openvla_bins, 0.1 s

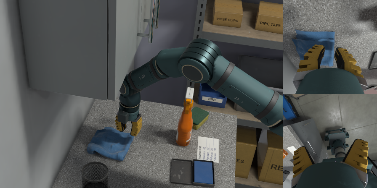R 674 -23 1469, -5 81 59, 95 22 -22, 87. L -46 126 1524, -5 81 59, 90 29 -33, 28. Camera 1058, 5 -81 -59

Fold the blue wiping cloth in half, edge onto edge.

128 128 128 128 128 128 254 128 130 130 129 120 122 76
